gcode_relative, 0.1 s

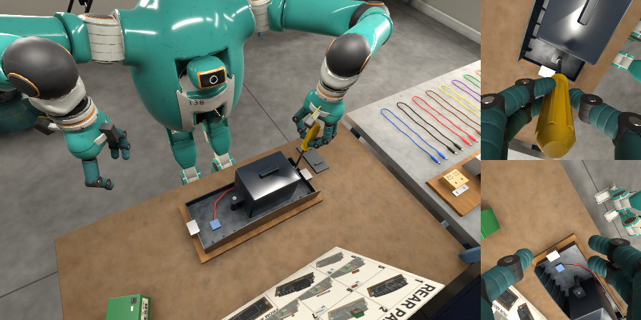R 367 -306 308, 0 0 -100, -86 51 0, 55, tips 0 -37 146, 12 35 147, -12 35 147. L 455 147 267, -1 0 -100, -93 -38 0, 12, tips 0 14 143, 12 -13 144, -12 -18 146. Base. Camera 706 -221 742, -47 30 -83, 47 88 6

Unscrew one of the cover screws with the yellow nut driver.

T1 G91 G1 X0.0 Y0.0 Z0.0 A0.0 B0.0 C0.0 S55.6
T2 G91 G1 X0.7 Y0.1 Z-0.1 A0.1 B-0.3 C12.6 S0.0
T2 M100 (middle) 0.0 1.7 0.2
